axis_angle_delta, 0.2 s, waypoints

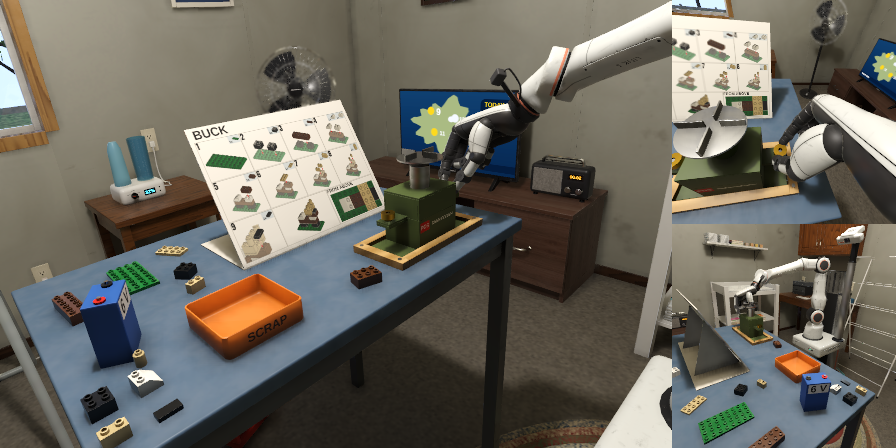R 597 -112 99, 21 44 -87, 91 -41 1, 8, tips 21 45 176, 22 88 178, 9 62 94, -14 58 84, -30 58 75. Base. Camera 57 679 398, 71 -60 -37, -67 -74 -9

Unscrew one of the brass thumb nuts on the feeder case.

position: 0.0 -0.1 0.0; rotation: 0.03 -0.06 1.00 10.5; gripper: 0.0; thumb: 0.1 1.4 -0.4; index: 0.2 -1.4 -0.4; middle: 0.0 0.1 -0.4; ring: -0.1 0.1 -0.3; little: 0.0 0.1 -0.3
base: 0.0 0.0 0.0
